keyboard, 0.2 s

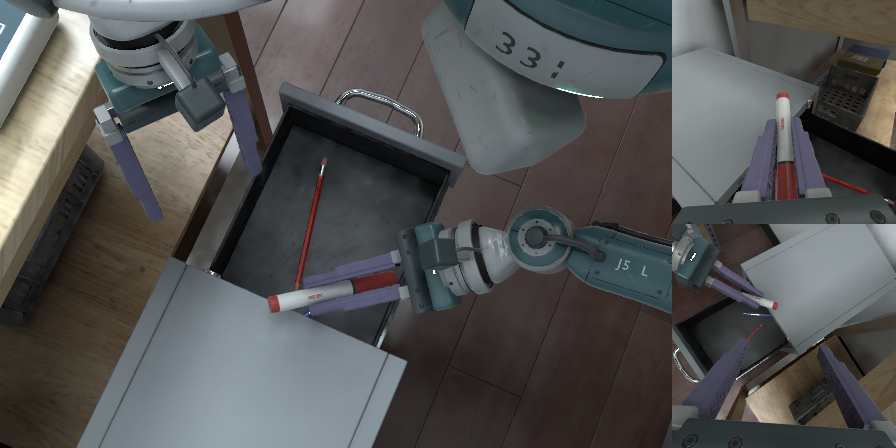R -119 655 170, 10 90 -43, -88 -12 -46, 80. L -25 816 95, -90 40 -17, -22 -10 97, 16. Camera 965, -1 98 20, 100 1 0

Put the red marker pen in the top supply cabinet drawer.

L> d10 f29 w33 i2 q1 x16
